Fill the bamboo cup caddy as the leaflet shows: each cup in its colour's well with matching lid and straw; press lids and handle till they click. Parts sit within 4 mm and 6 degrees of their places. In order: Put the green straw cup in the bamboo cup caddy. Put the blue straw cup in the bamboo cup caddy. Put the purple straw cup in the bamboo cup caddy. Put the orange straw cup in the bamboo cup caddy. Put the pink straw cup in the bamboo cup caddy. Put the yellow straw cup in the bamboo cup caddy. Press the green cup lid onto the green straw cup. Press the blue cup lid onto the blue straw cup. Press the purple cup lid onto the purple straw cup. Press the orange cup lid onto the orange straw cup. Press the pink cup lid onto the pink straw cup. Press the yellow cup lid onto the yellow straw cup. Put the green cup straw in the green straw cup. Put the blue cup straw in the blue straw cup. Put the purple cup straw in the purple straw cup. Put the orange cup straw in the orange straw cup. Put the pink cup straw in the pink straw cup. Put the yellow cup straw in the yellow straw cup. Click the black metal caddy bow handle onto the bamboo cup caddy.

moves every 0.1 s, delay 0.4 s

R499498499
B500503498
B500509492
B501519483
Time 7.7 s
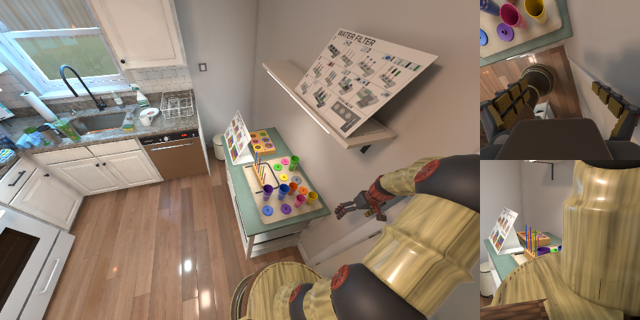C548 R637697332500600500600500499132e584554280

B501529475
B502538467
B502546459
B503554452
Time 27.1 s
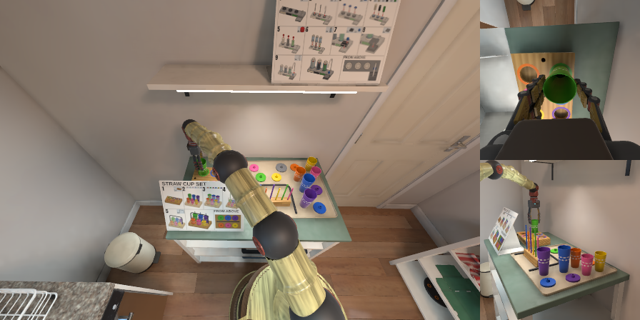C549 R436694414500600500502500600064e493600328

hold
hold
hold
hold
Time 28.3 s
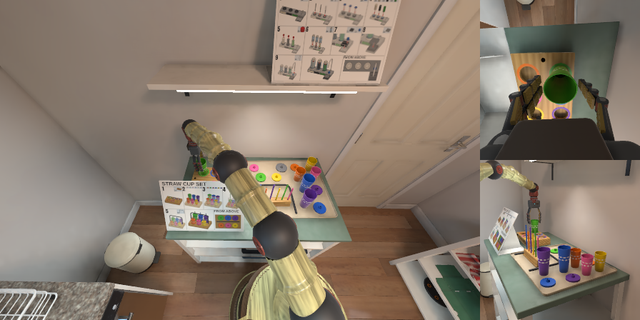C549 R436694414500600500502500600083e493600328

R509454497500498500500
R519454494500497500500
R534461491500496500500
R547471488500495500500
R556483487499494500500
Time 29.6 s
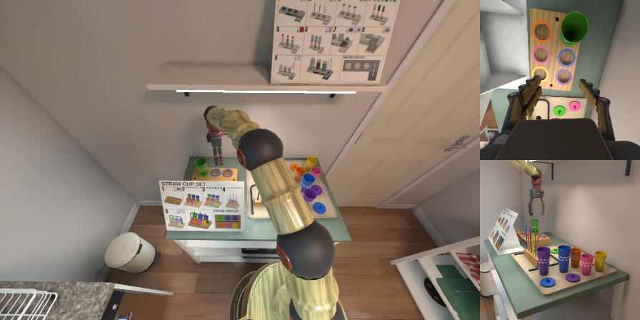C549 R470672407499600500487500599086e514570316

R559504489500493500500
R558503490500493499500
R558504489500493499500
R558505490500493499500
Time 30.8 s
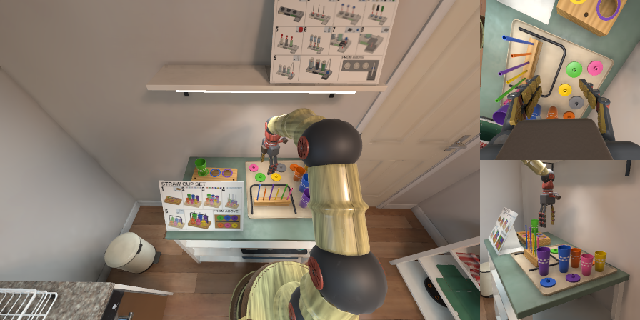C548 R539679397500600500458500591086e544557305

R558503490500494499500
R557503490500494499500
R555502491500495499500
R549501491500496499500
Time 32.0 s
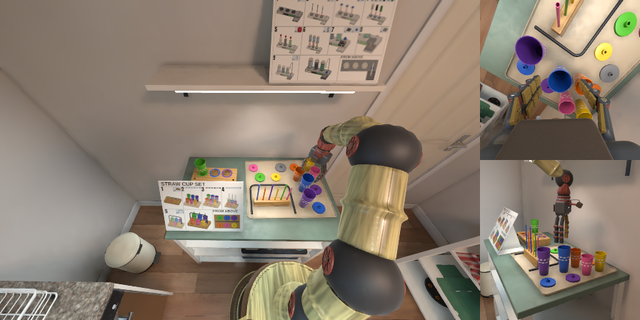C548 R599684388500600500440500580086e568558303

hold
R498499499
R497499499
hold
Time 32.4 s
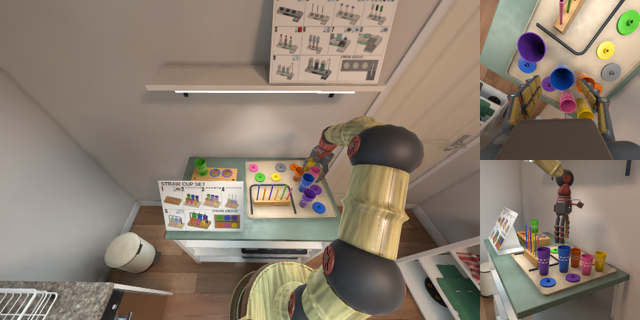C548 R600684387500600500439500579086e569558303

hold
hold
R500510502
R500522504
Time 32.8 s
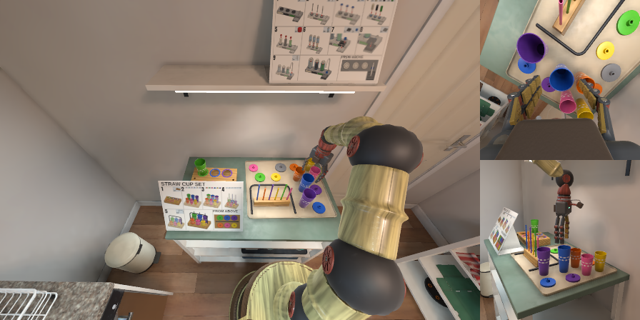C548 R599684387500600500439500579086e569559303

R500531503
R500529502
R500523499
R499517498
R499508498
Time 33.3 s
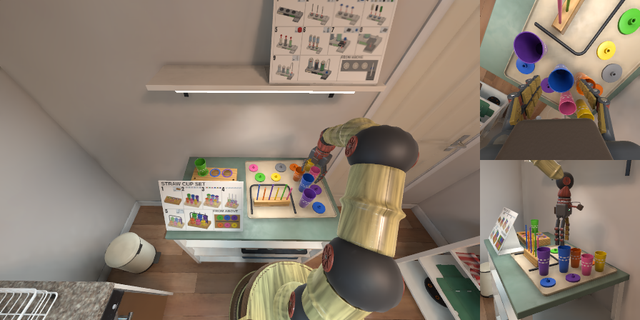C548 R599688389500600500439500579086e569561306

hold
hold
R499498499500500500472
hold
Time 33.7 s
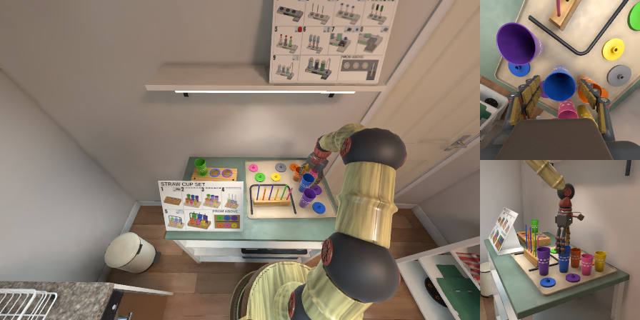C549 R600699389500600500439500579086e571566310

hold
hold
hold
hold
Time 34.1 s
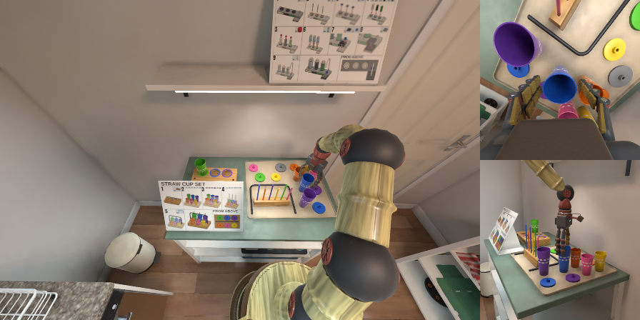C548 R599700389500600500439500579085e571566310

hold
hold
R500498499500500500492
hold
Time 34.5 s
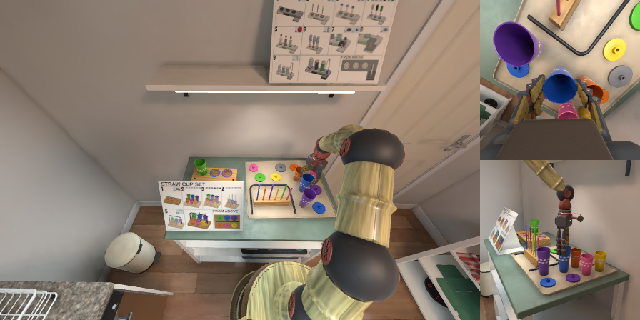C548 R599700389500600500439500579065e571566310

hold
R499498499
hold
hold
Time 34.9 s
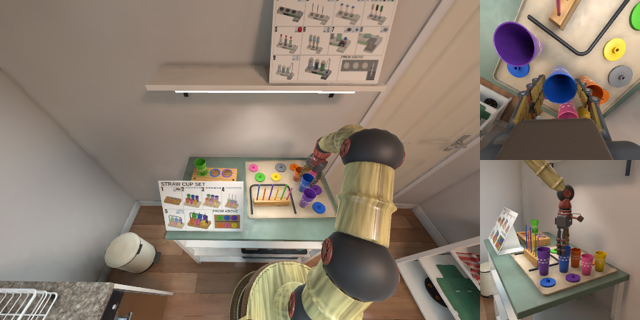C548 R600700389500600500439500579064e571566310

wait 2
R499483499
R496467499500501500500
R486453498501503500500
R474451496500505500500
R461456498500506500500
R451464500499507500500
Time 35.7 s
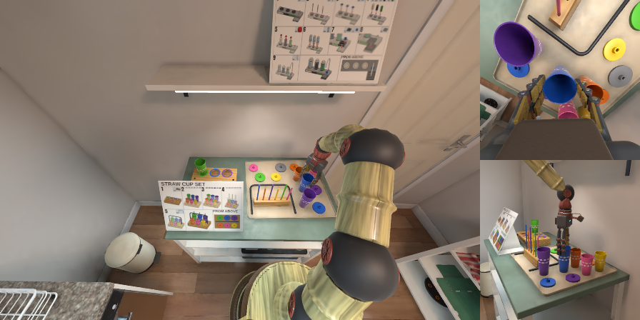C549 R599698389500600500439500579064e571565310

R445475502499507500500
R443480504500507500500
R441484504500508501500
R441487505500508501500
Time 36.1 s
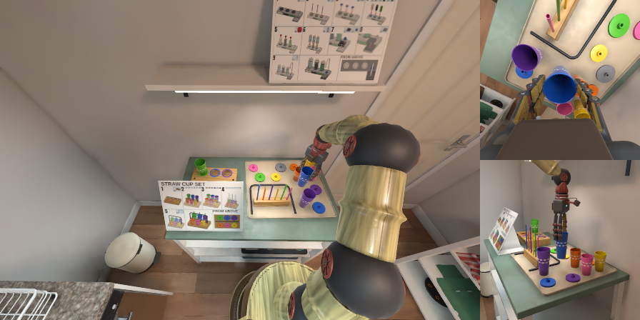C548 R591680389500600501444499583064e564556302

R441490507500508501500
R441493509500508501500
R441495510500509501500
R441497510500509501500
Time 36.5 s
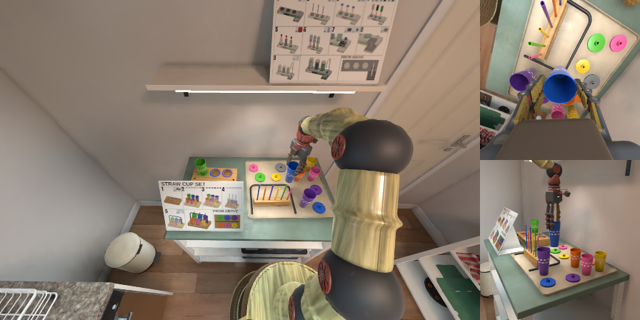C548 R566672390501600500454500589064e552551298

R441498510500509501500
R442500511500508501500
R442500512501508501500
R442502512501508501500
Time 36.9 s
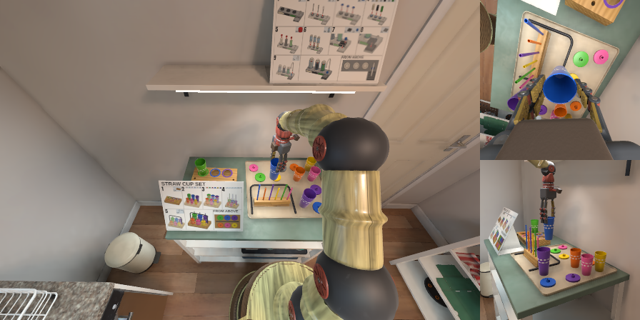C548 R545669393501600500464500593064e546552300

R443503513501509501500
R443505513500509501500
R443506514501508501500
R443507514501507501500
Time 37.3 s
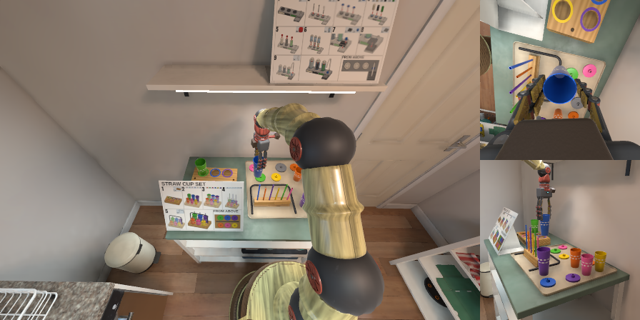C548 R521670398501600499475501597064e537555304

R444508514501507501500
R445509514501508501500
R446511513501507501500
R448513512501506501500
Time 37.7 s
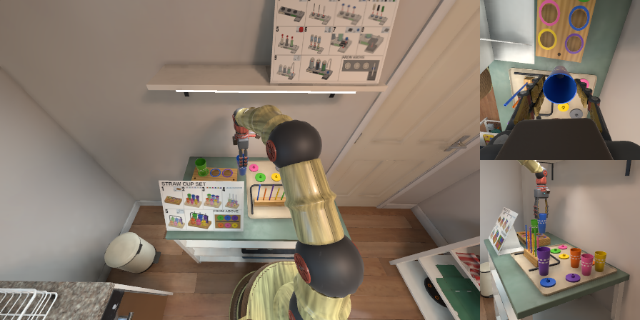C549 R498672403501600499487501599064e526561311

R454513510501505501500
R461512509501505501500
R472509506
R481506503500502501500
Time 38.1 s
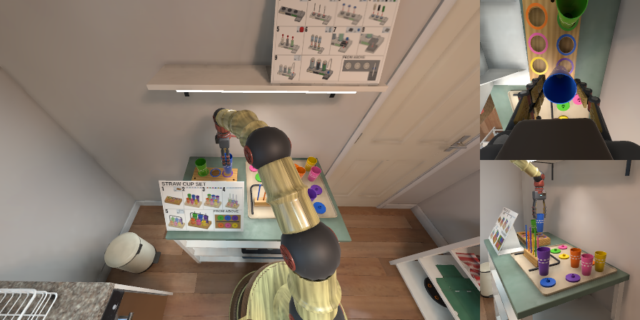C549 R473677410501600500498500600064e512574319

R491502501
hold
hold
hold
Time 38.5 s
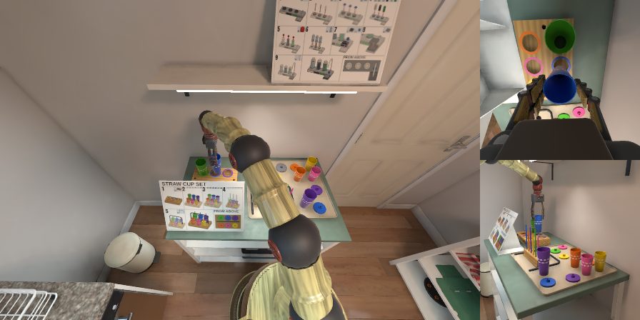C549 R459682413501600500504500600064e506581323

hold
hold
R502498499
R503498499
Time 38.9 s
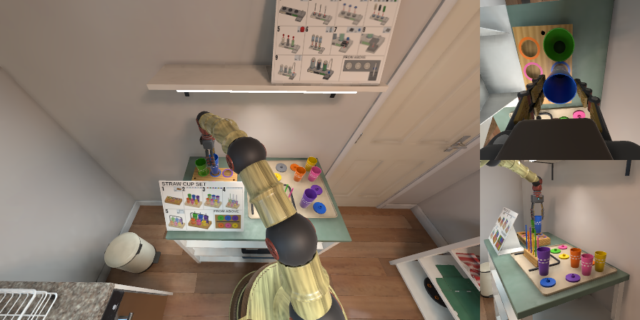C549 R457683413500600500504500600064e505583324

hold
hold
hold
R500503499
R500508500
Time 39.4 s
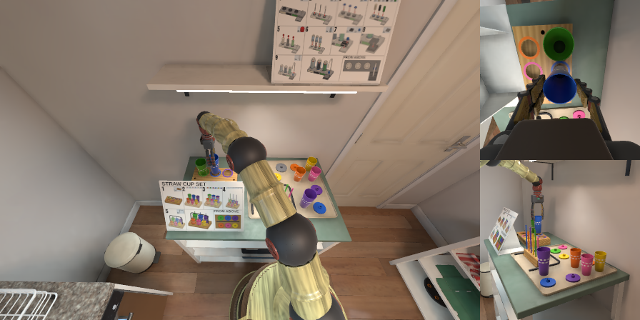C549 R457683414500600500504500600064e505583324

R500512500
R501513500
R501513499501500500500
R502514498
R501513498
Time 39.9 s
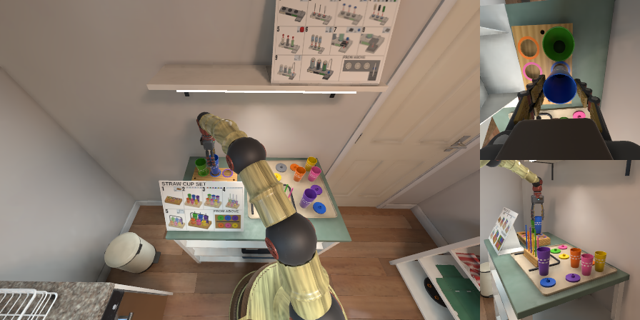C549 R457685414500600499504501600064e504584325

R501511499
R501506499
hold
hold
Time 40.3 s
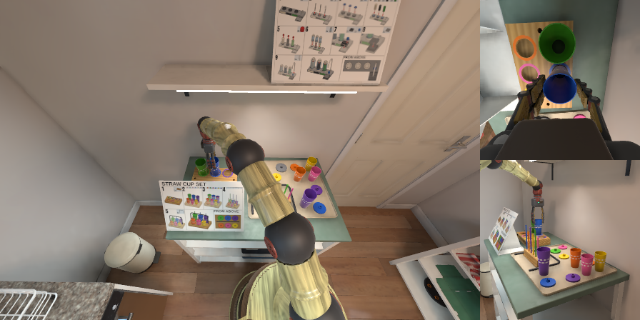C549 R457691414500600500504500600064e504587325

R501499498500500500519
hold
hold
hold
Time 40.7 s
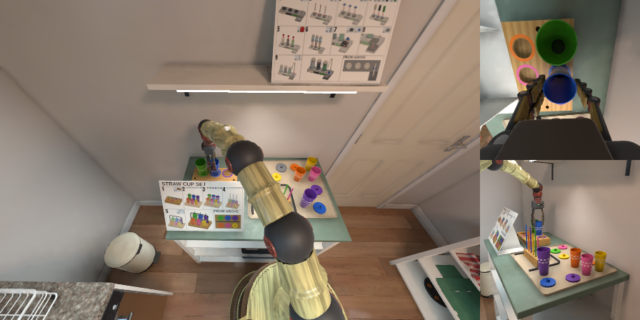C549 R456694414500600500504500600064e503588326

hold
hold
hold
hold
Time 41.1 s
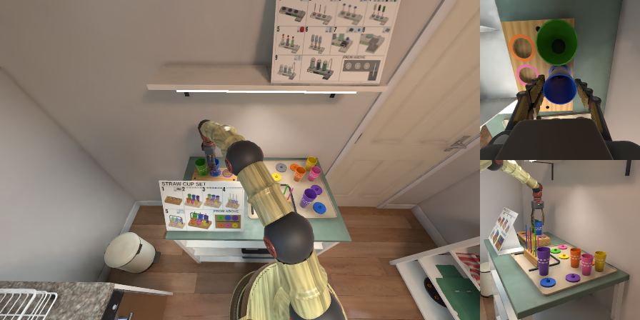C549 R456695414500600500504500600070e503588326

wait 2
R501483499
R502468498500500500503
R508454495
R516453488
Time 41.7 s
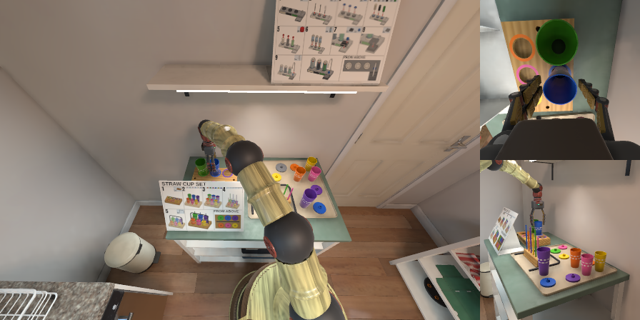C549 R456695414500600500504500600083e503588326

R528457481
R538467475
R546477471
R549483470
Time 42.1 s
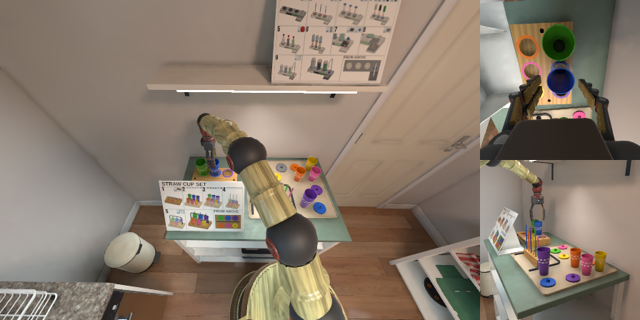C549 R459680412500600500504500600084e507580322

R551487471
R551490472
R552492472
R553494473
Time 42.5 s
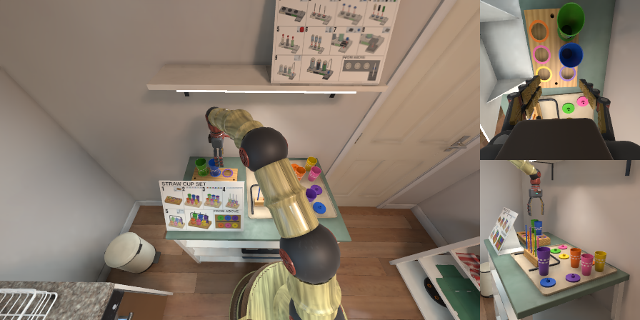C549 R473671404500600501504499600086e514568314

R553495474
R554495475
R554496476
R555497476
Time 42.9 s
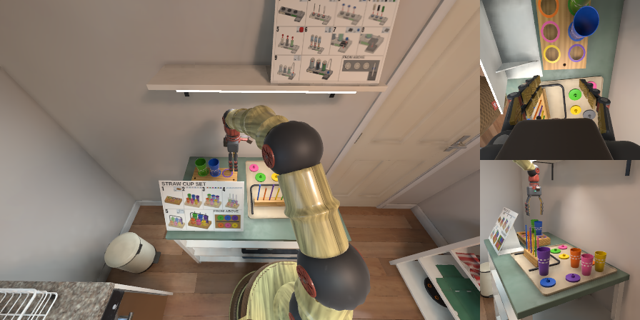C548 R493668393500600501504499600086e525556303

R555499477
R555500479
R556501480
R556503481
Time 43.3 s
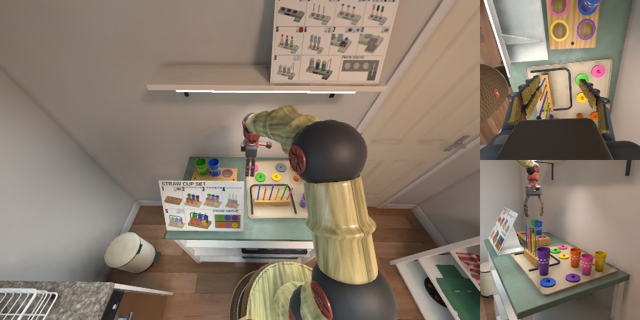C548 R514666384500600501504499600086e534549294

R556504482
R556505483
R557507484
R557510485
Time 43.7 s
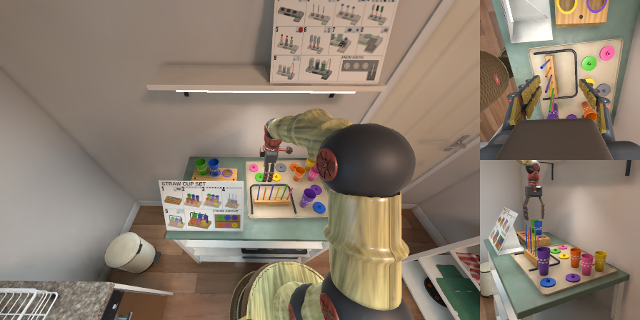C548 R538667375500600500504500600086e544545284

R556513486
R555514488
R554517489
R551519490
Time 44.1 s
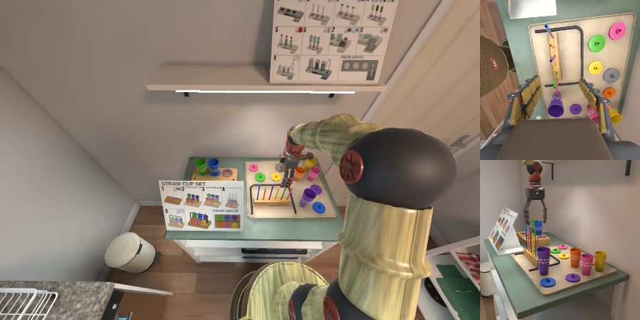C548 R557670370500600500504500600086e549544282

R544519491
R537516493
R527513495
R519510497
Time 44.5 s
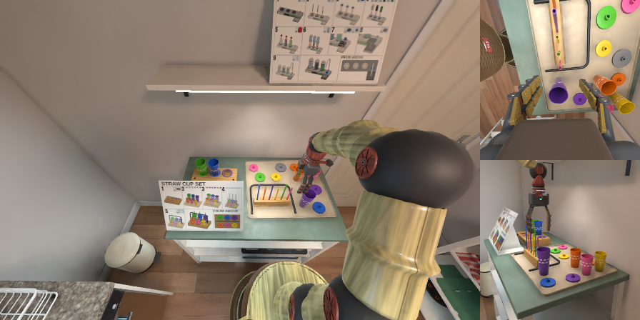C548 R579676366500600500504500600086e556545283

R510505499
R504501499500500500500
hold
hold
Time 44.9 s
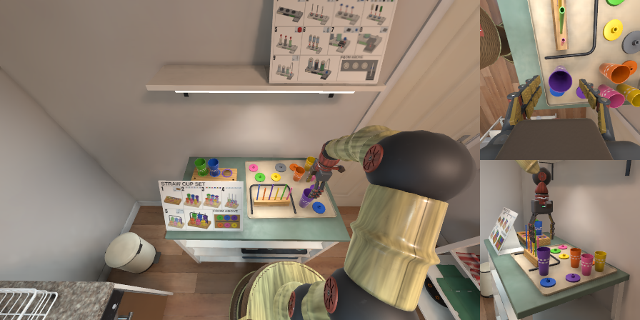C548 R592683363500600500504500600086e562548286

hold
hold
hold
R498498499
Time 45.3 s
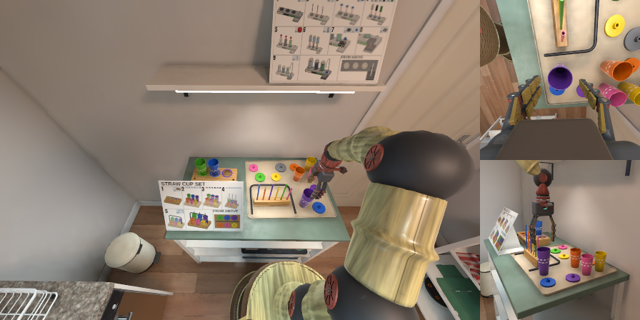C548 R594684363500600500504500600086e564549287

hold
R498498499
R499499499
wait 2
R501510499
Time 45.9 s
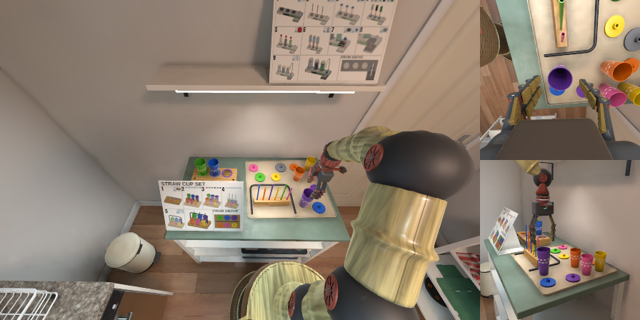C548 R593684363500600500504500600086e564549287

R502522499e506513513
R501531498
R500529499
R500523498
R500516498
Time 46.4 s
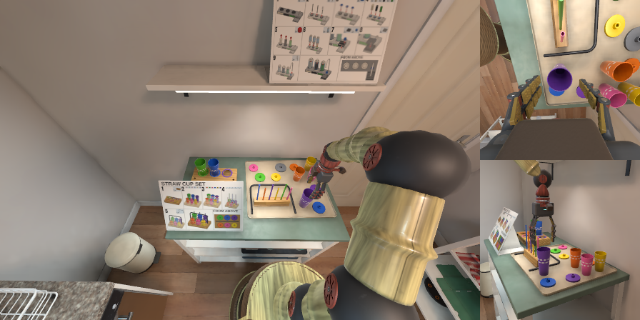C548 R594687363500600500504500600086e564549288

R499508498
R499502499
hold
R500498499500500500471
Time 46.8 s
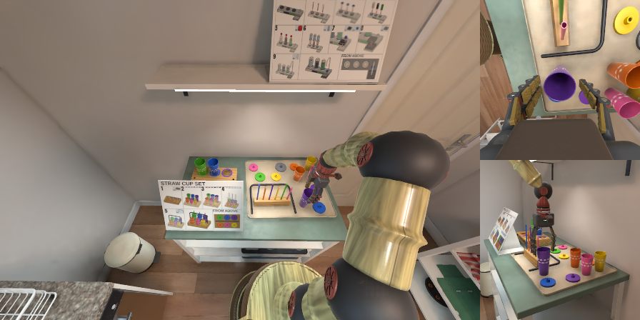C548 R594697363500600500504500600086e566554293

hold
hold
hold
R499499499
hold
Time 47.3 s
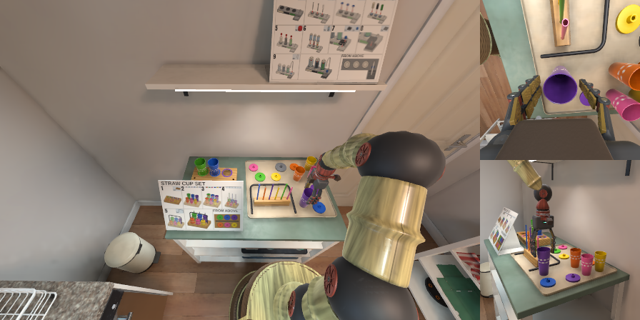C548 R594699363500600500504500600086e567555294

hold
hold
hold
R499499499500500500493
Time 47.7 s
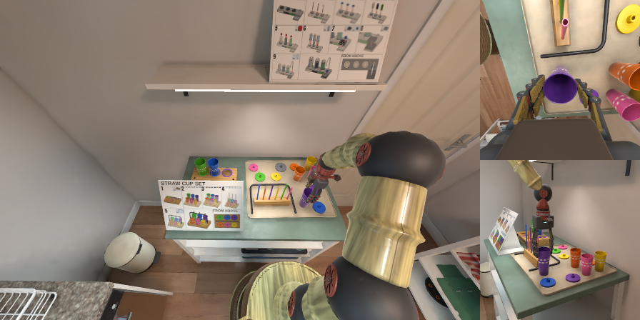C548 R594699363500600500504500600064e567555294

hold
R500499499500500500504
hold
hold
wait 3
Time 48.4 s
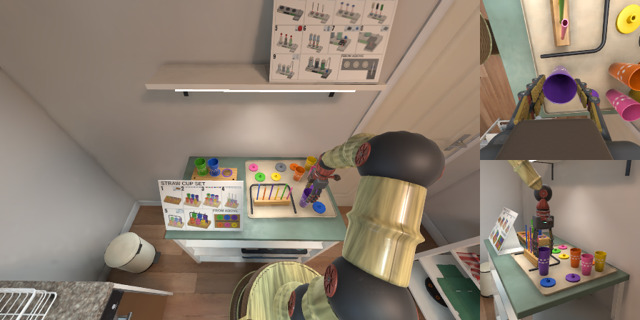C548 R594699363500600500504500600064e567555295

hold
R499483500
R499467502
R498451510
R494448518500500500500
R487450531
R479459539
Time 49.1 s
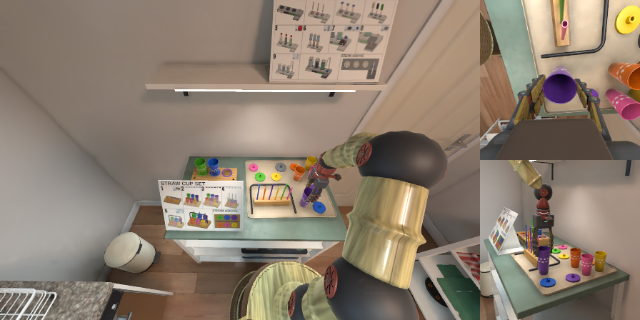C548 R594693363500600500504500600064e565553291

R468470541
R460476539
R453483533501500500500
R448487528
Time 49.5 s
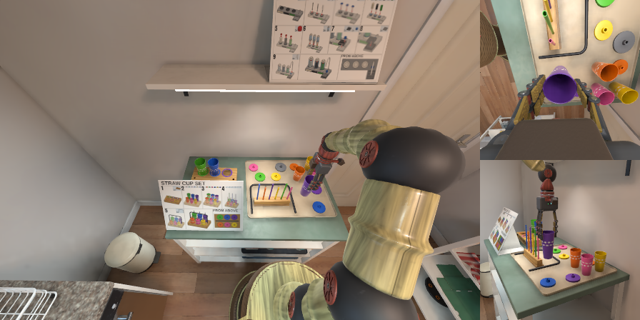C548 R591676372500600500504500600064e563549290

R445492523
R443496520
R442499518
R442501516
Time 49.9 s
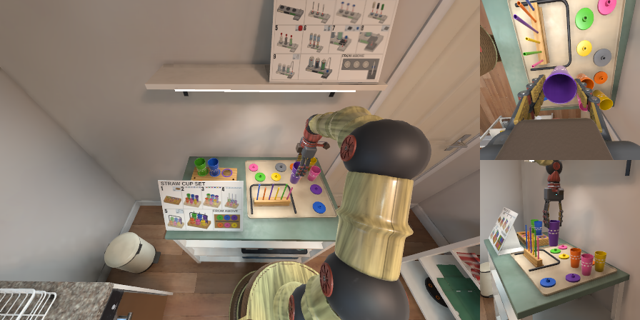C549 R574668387501600499505501600064e557550294

R442502513
R441504511
R441505510
R442507509
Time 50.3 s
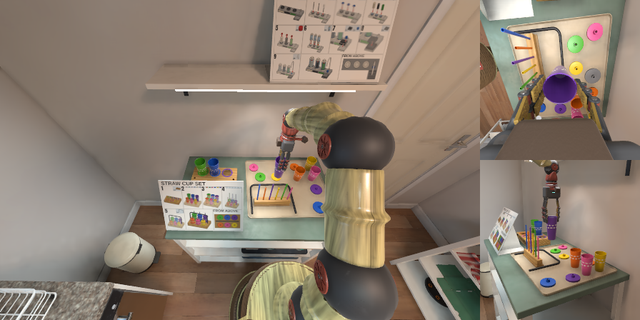C548 R552667395501600500505500600064e549552300

R442508509
R442509510
R443509510
R444510511
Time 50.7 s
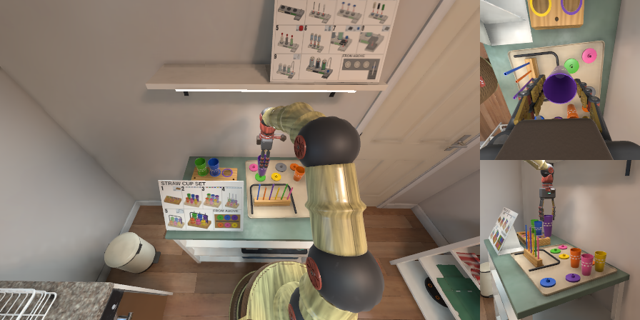C548 R528669400501600500505500600064e540555305

R445512512
R447513513
R454513514
R462511514
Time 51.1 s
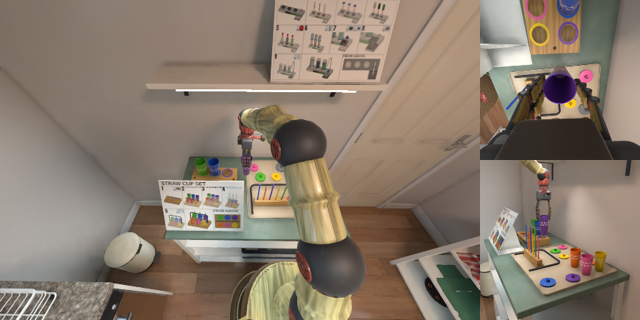C549 R505674404501600499505501600064e530560310

R473509511
R481505508
R491501504
R498499501
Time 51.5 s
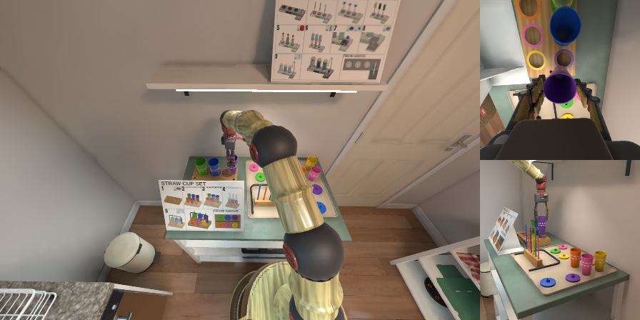C549 R484679410501600499504501600064e520569317

hold
hold
hold
hold
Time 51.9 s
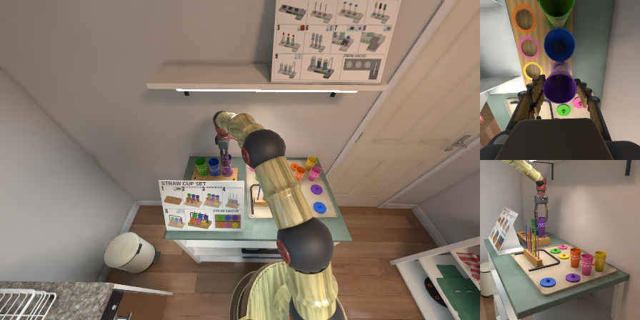C549 R477682413500600500504500600064e515575321

hold
R503498498
hold
hold
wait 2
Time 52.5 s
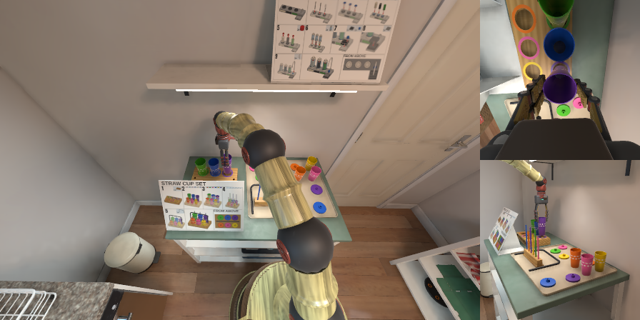C549 R477682413500600500504500600064e515575321

R499502500
R498507500
R499512499
R500514498
R501514498
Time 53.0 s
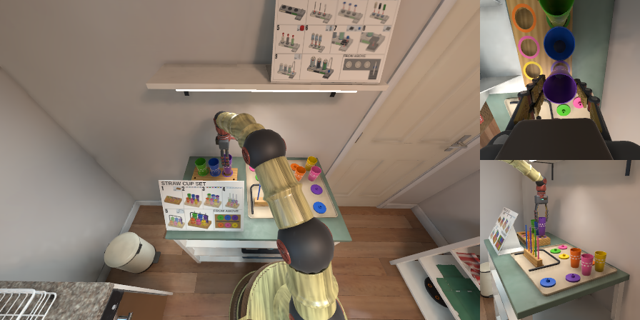C549 R477682413500600500504500600064e515575321

R501513499
R501513499
R501511499
R501507498
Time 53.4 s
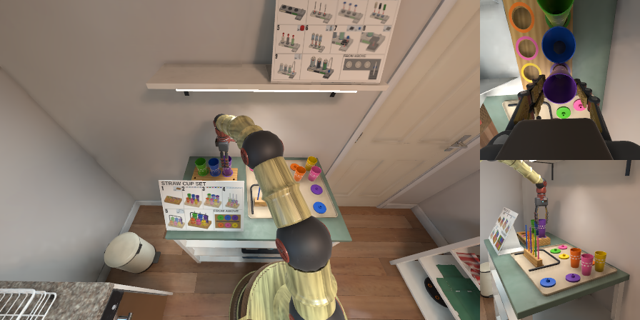C549 R477687413500600500504500600064e515577322

hold
hold
hold
hold
